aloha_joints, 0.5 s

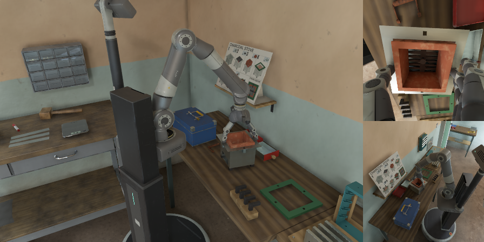R joints 18 16 -15 124 -6 47 -17, 427 -222 169, 0 -1 -100, 85 -52 0, 139, tips 0 -84 176, 30 98 175, 0 79 178, -30 94 177. Torso joints 792. Base. Camera -662 -985 931, 59 67 -45, 73 -68 -5
[0.308, 0.283, -0.258, 2.162, -0.111, 0.821, -0.303, 0.91, 0.000, -0.084, 0.176, 0.030, 0.098, 0.175, 0.000, 0.079, 0.178, -0.030, 0.094, 0.177, 0.792, 0.000, 0.000, 0.000]

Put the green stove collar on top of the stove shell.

[0.297, 0.220, -0.269, 2.136, -0.168, 0.924, -0.312, 1.00, 0.000, -0.089, 0.176, 0.030, 0.120, 0.160, 0.000, 0.088, 0.178, -0.030, 0.122, 0.160, 0.792, 0.000, 0.000, 0.000]
